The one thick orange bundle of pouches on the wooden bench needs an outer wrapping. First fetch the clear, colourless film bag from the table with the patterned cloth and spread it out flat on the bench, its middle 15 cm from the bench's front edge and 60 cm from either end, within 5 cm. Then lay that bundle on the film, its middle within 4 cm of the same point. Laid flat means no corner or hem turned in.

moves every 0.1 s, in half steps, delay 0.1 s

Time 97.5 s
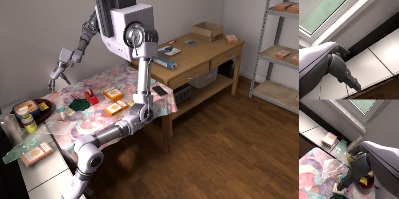C536 R338696574500600500420500439096t515488623i526605624m505606625r484606622l460602603e386631665 L407716379500600500580500560096t515512623i526395624m505394625r484394622l460398603e476673457

hold
R490500500500502502500t500503501i500497501m500496500r500496500l501497501e534554488 L502500498494502499500t500497501i500503501m500504500r500504500l501503501
R485502486t500507501i499493501m500493500r501493500l501495503e577634454 L505498495486504498500t500493501i499507501m500507500r501507500l501505503
R485504472500500500500t500510501i499490501m500490500r501490500l502493503 L509498492479508497500t500490501i499510501m500510500r501510500l502507503
R481504459t500506501m500499500r500495500l501496502 L510498486471510495500t500489500i499510500m500511500r501510500l501506503
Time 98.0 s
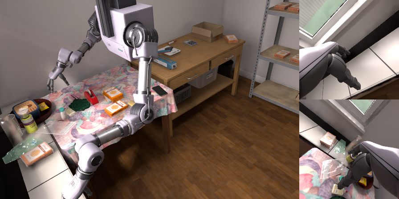C536 R336696572500600500420500440089t515495624i525598626m505600625r485599622l461597606e397652658 L408716378501600492581504558089t515505624i525402626m505400625r485401622l461403606e478674459

R465504447t500514502i500495501m500497500r500495500l501496502 L513496482452518490500t500489500i499510500m500511500r501511500l501505502
R456508434500496500500t500501500i500500499m500498500r500499500l501497502 L519494479436524485500t500489500i499510500m500511500r501511500l501505502
R453512429500488498500t500501500i500498500m500495500r500496500 L523492478429528478500t500489500i499511500m500511500r501511500l502507502
R455512437500480500500t500497499i500500499m500499500 L514488485431530475500t500494500i499510500m500510500r501510500l502509502
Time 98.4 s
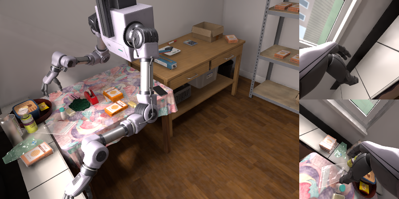C536 R328698559501600500422500437079t515501625i525594625m505596625r485595622l462593608e401677629 L412714372507588453590515541062t515492624i524415626m505414625r486414622l463410608e482678466

R462510446500474502500t500514500i500493501m500495500r500498500 L508488497430532473500t500496500i500503500m500505500r500505500l502508501
R473510458500472502500t500497499i500499500m500499500 L505486503432532471500t500496500i500503500m500504500r500503500l501506500
R476510468500472500500t500498499m500498500 L498486514436534468500l501504500
R477510472500470500500 L488488526438538468500t500495500i500504500
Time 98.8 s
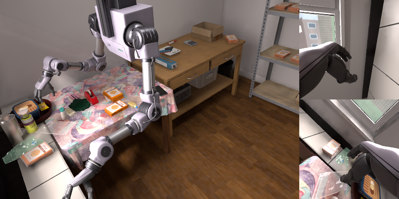C536 R321700550500600500436500423075t515502625i525592626m505594625r485593622l462592608e395680616 L413710371506554416599508512051t515487624i523420626m505421625r486420622l465419609e486682474

R479510473500472500500 L482488538440540470500t500501500i500501500
R483510474500472500500 L476488549440542470500t500499500l500501500
R484510476498472500500 L467488558440544470500
R484508478498470500500 L461492570442546469500t500499500
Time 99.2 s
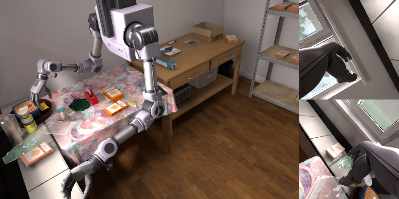C536 R318702544500600500454500411077t515501624i525593626m505593625r485593622l462592608e389679611 L407705380486515402597485484049t515485624i523422626m505421625r486420622l465421609e490684482

R484508480500470500500 L457496578444546471500
R487508482500470500500 L452498585447548473500
R487510482500472500500 L452498585449546476500
R487510482500472500500 L452504587454546478500
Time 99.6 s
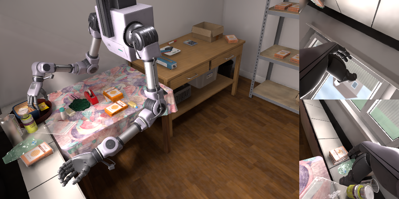C536 R315704540501600500473500404077t515501624i525593626m505593625r485593622l462592608e384678606 L396703398456485412583456466048t515485624i523421626m505422625r486420622l465421609e492686488

R486508480500472500500 L452506589456546479500
R486508480498472500500 L454508589456546481500
R486508480498470500500 L454512589458546483500
R487510482500470500500 L457514591461546484500
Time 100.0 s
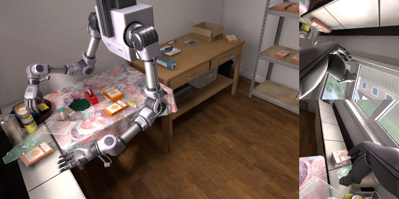C536 R312706536500600500494500400077t515501624i525593626m505593625r485593622l462592608e378676600 L386705417428469438563434460048t515485624i523421626m505422625r486420622l465421609e492686491

R487508482500472502500 L458514586463546486500
R489508482500472500500 L462516586463546486500
R487508482500472500500 L462520588463546488500
R487508482500474500500 L464522587465548488500
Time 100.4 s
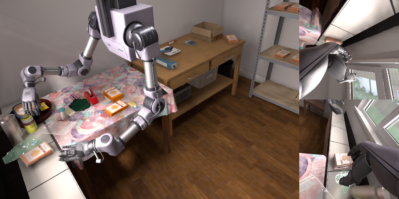C536 R309708533500600500515500401077t515501624i525593626m505593625r485593622l462592608e373673592 L377708438410465474543418462048t515485624i523421626m505422625r486420622l465421609e490686493

R489506486500478500500 L466524587465550488500
R494504489500484500500 L472524586464552490500
L475528590464554490500
L479530589466558490500
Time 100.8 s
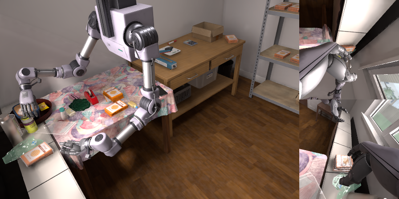C536 R308709530500600500526500404077t515501624i525593626m505593625r485593622l462592608e370671587 L370714458406471516524407473048t515485624i523421626m505422625r486420622l465421609e484686492

L487532588466562490500
L494534586466566490500
L502536581467568487500
L508534572469566487500
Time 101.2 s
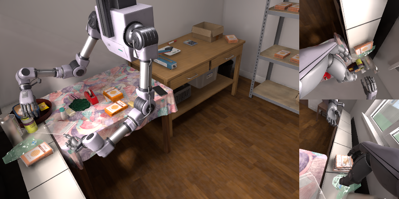C536 R308709530500600500526500403077t515501624i525593626m505593625r485593622l462592608e370671587 L370722478422487561507401489048t515485624i523421626m505422625r486420622l465421609e476685490

R498500500 L511526553476554490500
L512516534486538492500
L507508515493520495500
hold
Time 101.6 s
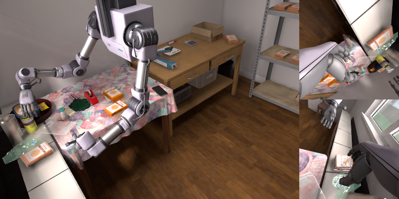C536 R308709530500600500526500403077t515501624i525593626m505593625r485593622l462592608e370671587 L373727487442499582500400500048t515485624i523421626m505422625r486420622l465421609e470684488

hold
hold
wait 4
B500501497
L500498500 B499506486
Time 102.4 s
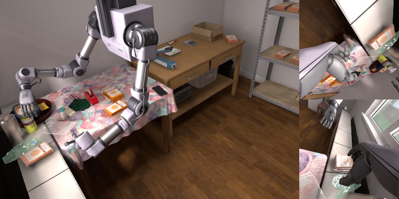C536 R308709531500600500526500403077t515501624i525593626m505593625r485593622l462592608e370671588 L373727487443500582500400500048t515485624i523421626m505422625r486420622l465421609e469684488

B498513469
B498520451
B497525438
B497527433
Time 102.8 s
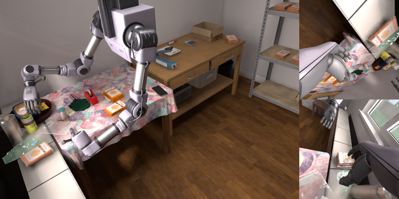C536 R311709544500600500514500401077t515501624i525593626m505593625r485593622l462592608e379671593 L370726493453500588500400500048t515485624i523421626m505422625r486420622l465421609e466684482

B497527434
B498523444
L498500498 B498518458
B499510476
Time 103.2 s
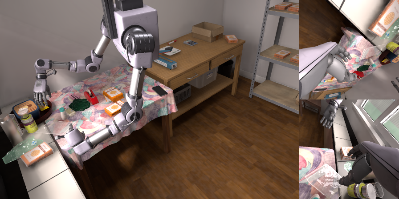C536 R318709562500600500497500400077t515501624i525593626m505593625r485593622l462592608e394671599 L368726502468500595500400500048t515485624i523421626m505422625r486420622l465421609e461684475

hold
hold
hold
hold
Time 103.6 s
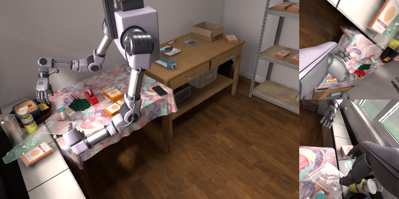C536 R319709563500600500496500400077t515501624i525593626m505593625r485593622l462592608e395671599 L368726502469500595500400500048t515485624i523421626m505422625r486420622l465421609e460684475

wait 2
R500504500 L500504500
R500514500e500514500 L500514500e500514500
R500528500e500530500 L500528500e500530500
R500542500e500542500 L500542500e500542500
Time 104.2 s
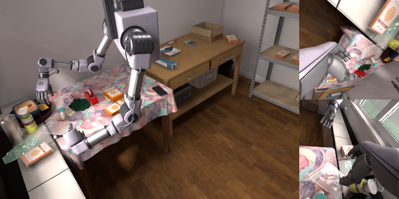C536 R319711563500600500496500400077t515501624i525593626m505593625r485593622l462592608e395674599 L368729502469500595500400500048t515485624i523421626m505422625r486420622l465421609e460687474

R500552500e502546500 L500552500e498544500
R500556500e502548498 L500556500e498544500
R500550500e502544500 L500548500e500544500
R500544500e500544500 L500544500e500544500
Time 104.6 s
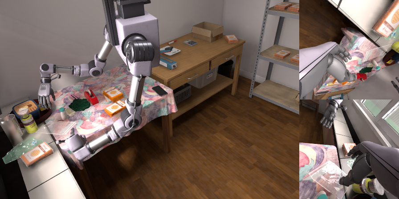C536 R319721563500600500496500400077t515501624i525593626m505593625r485593622l462592608e395683599 L368739502469500595500400500048t515485624i523421626m505422625r486420622l465421609e460696474

R500540500e500544500 L500542500e500544500
R500542500e500544500 L500544500e500544500
R500546500e500544500 L500544500e500544500
R500542500e500544500 L500542500e500542500
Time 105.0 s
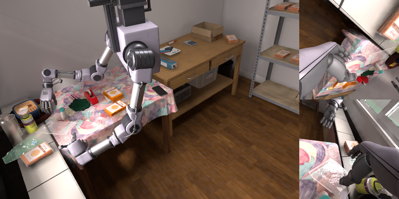C536 R319729563500600500496500400077t515501624i525593626m505593625r485593622l462592608e395690599 L368747502469500595500400500048t515485624i523421626m505422625r486420622l465421609e460703474

R500540500e500542500 L500540500e500544500
R500538500e500542502 L500538500e502544500
R500532500e498542502 L500532500e502544502
R500518500e498528502 L500518500e502530502
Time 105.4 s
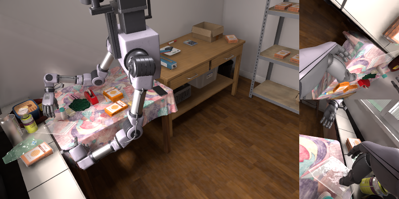C536 R319739563500600500496500400077t515501624i525593626m505593625r485593622l462592608e395701599 L368756502469500595500400500048t515485624i523421626m505422625r486420622l465421609e460714474

hold
hold
hold
hold
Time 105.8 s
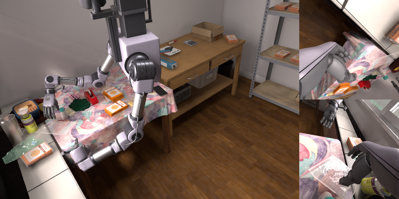C536 R319740563500600500496500400077t515501624i525593626m505593625r485593622l462592608e395703599 L368758502469500595500400500048t515485624i523421626m505422625r486420622l465421609e460715475

R500504500 L500504502
R492518499 L498518511
R484538499 L495536521
R474558500498500500500 L495548529
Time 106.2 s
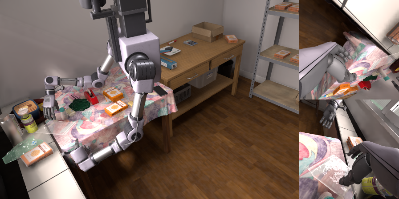C536 R318743563500600500496500400077t515501624i525593626m505593625r485593622l462592608e395702599 L368760504469500595500400500048t515485624i523421626m505422625r486420622l465421609e460715475

R468570501 L494552534
R470576501 L494550538500502500500
R477570498 L491540540
R487560498 L488522539
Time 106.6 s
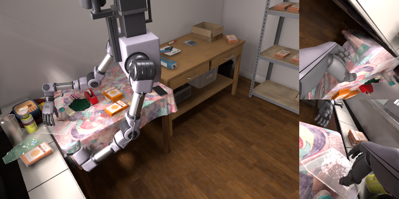C536 R311758563501600499496499400077t515501624i525593626m505593625r485593622l462592608e388698592 L366771512470499596500400499048t515485624i523421626m505422625r486420622l465421609e454714479

R494550501 L490510536
R498538502 L494502521
R500530500
R500520498 L500500500
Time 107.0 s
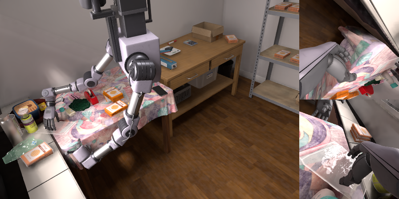C536 R311767563500600499496499400077t515501624i525593626m505593625r485593622l462592608e384695590 L364772517470500595500400500048t515485624i523421626m505422625r486420622l465421609e452713481

R502516498
hold
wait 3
R500512500
R502514500
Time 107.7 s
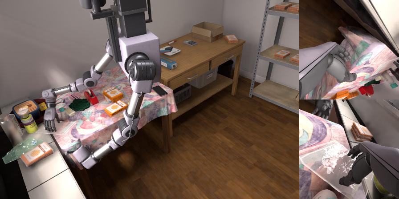C536 R311768563500600499496499400077t515501624i525593626m505593625r485593622l462592608e384695589 L364772516470500595500400500048t515485624i523421626m505422625r486420622l465421609e452713481

R505512505 L502502500
hold
Rt499502501
hold
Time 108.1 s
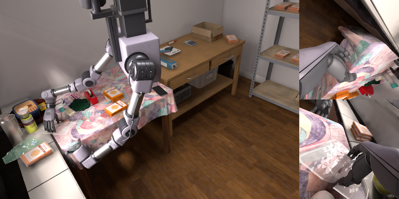C536 R310769562499600499496499400078t516499624i525593626m505592625r485593622l462592608e383694588 L364772517470500595500400500048t515485624i523421626m505422625r486420622l465421609e453713481

hold
Rt499503501
Rt498503500
Rm500502501
R509512505498500498500t499503500i500498500m500499500r500497500l500498501
Rt500508500i500495500m500496500r501494500l501495501
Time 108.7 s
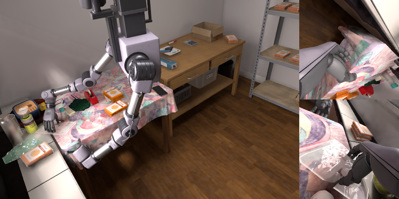C536 R309769562499600499496499400077t515500624i525592626m505593625r485593622l463592608e383694588 L364772517470500595500400500048t515485624i523421626m505422625r486420622l465421609e453713481

Rt500511501i500494500r501493500l501494501
Rt500509501i500496500m500496500
Rm500497500r500496500l501497500
Rt500505500r500497500
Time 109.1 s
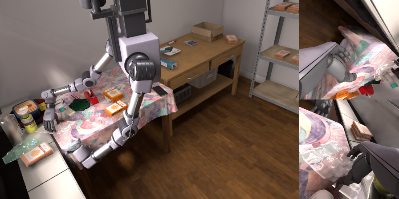C536 R309769563499600500496500400071t515502625i524588625m505589625r486586622l464585609e383694588 L364772517470500595500400500048t515485624i523421626m505422625r486420622l465421609e453713481

Rt500503500i500500501
R511512504i500501500l500499500
Rr500499500l500499500
Rt500502500
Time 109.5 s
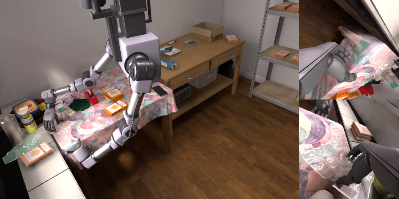C536 R309769562499600499496499400070t515502624i524588626m505588625r486583622l464583609e383694588 L364772517470500595500400500048t515485624i523421626m505422625r486420622l465421609e453713481

hold
Rr500499500
Rl500499500
R514512502r500501500l500501500 Lt500497500i500503500m500503500r500504500l501503500
R521512494t500500501i500503500m500503500r500506500l499503500 Lt500493499i500505499m500502499
R536512484t501497500i501506500m500507500r499511500l498509499 Lt500499500i500502500m500501500r500501500l500501500
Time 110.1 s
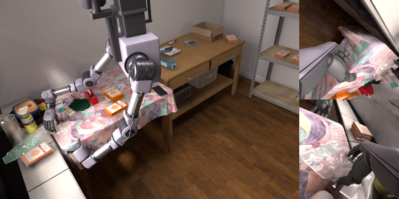C536 R310769562499600499496499400072t514501624i524588625m505588625r486584622l464584609e384695588 L364772517470500595500400500044t515482624i523424626m505423625r487423622l466423609e453713481

R548512471500498498500i501507500m500508500r499511500l498510498 Lt500496500i500503500m500502500r500501500l500501500
R559510464t502499500m500507501 Lt500502500i500499500m500501500
R565512454497496496500i500504500 Lt500501500
R567510454499496496500i500503500m500504501
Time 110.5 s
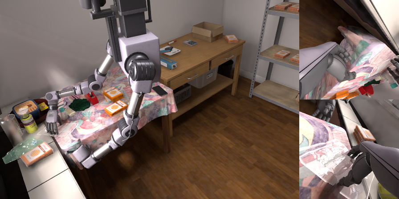C536 R319769554498600499498499400081t514498624i525595626m505593625r485595622l462594607e395703587 L364772517470500595500400500042t515482624i523425625m505425625r487424622l466424609e453713481

R567510454499496496500i500501500
R569512452499496496500t502500501i500499500
R567512454499494496500
R567512454m500505500
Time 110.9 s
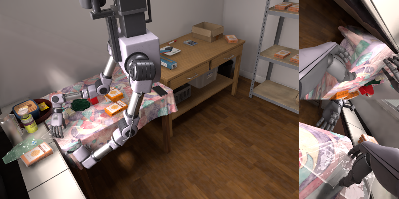C536 R330769544498600498501498400083t514497624i525596626m505594625r485595622l462594607e406709583 L364772517470500596500400500043t515482624i523424625m505425625r487424622l466424609e453713481

R569512454499496496500
R569512454499496496500t502504501i500499500m500501500r500498500l500498501
R568512456499496496500t501510501i500496501m500497500r500495500l501496502
R559512464499496496500t502517502i499492501m500494500
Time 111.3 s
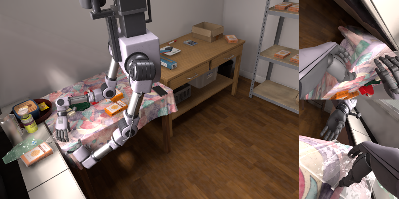C536 R340769535498600499504499400084t514496624i525595626m505596625r485594622l462593608e414712578 L364772517470500595500400500043t515482624i523424625m505425625r487424622l466424609e453713481

R548512471t502521501i499491501m500494500
R535512482499498496500t503517501i500494500r500498500l500498501
Rt503510500i500499500r500497500
Rt502504500m500499500r500496500l501496501
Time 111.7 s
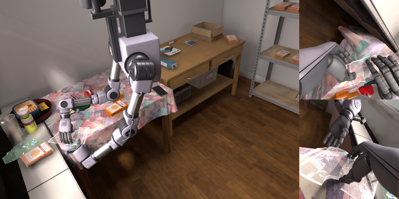C536 R347768529498600499506500400066t513507625i524586626m505589625r485590622l463590609e421714572 L364772517470500595500400500043t515482624i523424625m505425625r487424622l466424609e453713481

Rt502501499i500501499m500499500r500496500
Rt502500500r500497500l501497500
Rt502500500m500499500r500497500l500500499
Ri500499500m500497500r500496500l500500498
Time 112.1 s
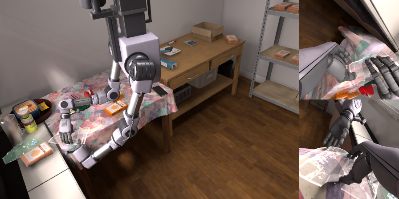C536 R347769529498600499506499400067t513506625i524587625m505588625r486585622l465581611e421714571 L364772517470500595500400500043t515482624i523424625m505425625r487424622l466424609e453713481

Rl500501498 L504500497
Rt502501500i500499500m500498500
L504502499
Ri500501500
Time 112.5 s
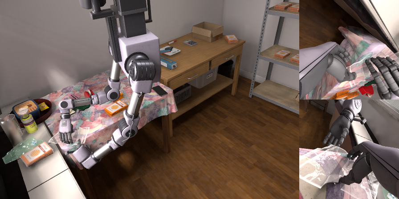C536 R347769529498600499506499400066t513505624i524586626m505587625r486582622l465582609e421714571 L364772516470500595500400500043t515482624i523424625m505425625r487424622l466424609e453714481

Rr500499500l500499500
Ri500500499m500499500
Ri500499500
Rr500499500
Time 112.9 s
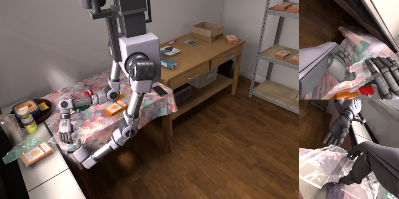C536 R347769529498600499506499400066t513505624i524586625m505586625r486581622l465581609e421714571 L364772517470500595500400500043t515482624i523424625m505425625r487424622l466424609e453714481

hold
hold
hold
hold
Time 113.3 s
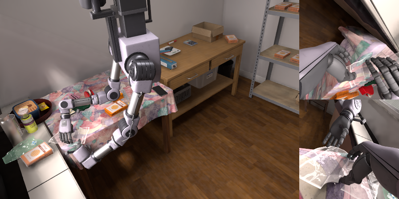C536 R347769529499600499506499400066t513505624i524586626m505586625r486581622l465581609e421714571 L364772517470500595500400500043t515482624i523424625m505425625r487424622l466424609e453714481

Rm500499500
Lr500501500
Rt502499500i500502500m500501500r500502500l500502500 L507500503t500499500i500501500r500502500l500502500
Rt502494501i501507501m500507501r499510501l499506500 L510500509t500491499i500505500m500502500
Rt502490500i501512500m500512500r498517500l497514497 L513502514t500499500i500502500m500501500
Rt502489500i501511500m500512500r499516499l497514496 L513502516t500493499i500503500m500502500
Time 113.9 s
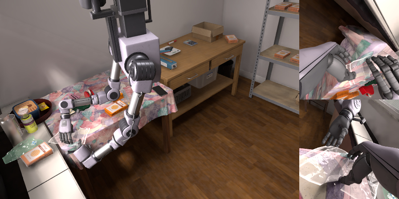C536 R347769529499600499506499400076t513501625i525593626m505591625r485590623l463588609e421714571 L366772518470500595500400500036t515477624i523427625m505426625r487426622l466425609e454714483

R510512509t502491499m500511499r499510499 L510502512t500503500i500499500
Rm500508500
Rt502495499m500507500 Lt500504501
Lm500499501
